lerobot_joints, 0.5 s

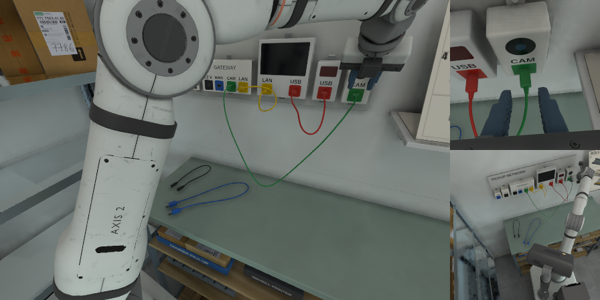R joints 31 18 70 -152 -60 -44, 658 -258 433, 66 7 -75, 10 -100 -1, 30. Torso joints 469. Base. Camera 44 -264 549, 72 50 -49, 55 -83 -4
{"j1.pos": 31.3, "j2.pos": 17.9, "j3.pos": 70.1, "j4.pos": -152.1, "j5.pos": -59.9, "j6.pos": -43.8, "grip.pos": 27, "t1.pos": 469.5, "forward.pos": 0.0, "left.pos": 0.0, "turn_left.pos": 0.0}

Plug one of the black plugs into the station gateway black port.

{"j1.pos": 35.3, "j2.pos": 5.6, "j3.pos": 91.8, "j4.pos": -139.5, "j5.pos": -46.6, "j6.pos": -35.4, "grip.pos": 27, "t1.pos": 469.5, "forward.pos": 0.1, "left.pos": 0.0, "turn_left.pos": 0.0}
